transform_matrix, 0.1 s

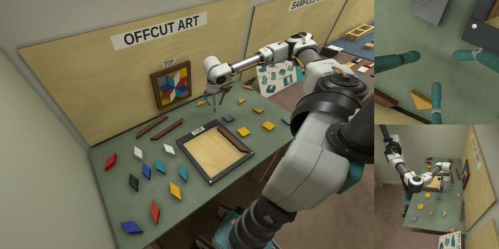R 496 -362 87, 1 -20 -98, 42 89 -18, 54, tips 0 -33 199, 29 16 200, -29 17 200. Base. Camera 68 331 788, 48 -49 -73, -75 -66 -5
matrix: -0.909 0.416 0.015 0.496 0.405 0.892 -0.202 -0.362 -0.097 -0.178 -0.979 0.087; gripper: 0.054; thumb: 0.000 -0.033 0.199; index: 0.029 0.016 0.200; middle: -0.029 0.017 0.200
base: 0.000 0.000 0.000

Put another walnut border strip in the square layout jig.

matrix: -0.955 0.290 0.055 0.514 0.269 0.931 -0.249 -0.432 -0.123 -0.223 -0.967 0.087; middle: -0.029 0.016 0.200
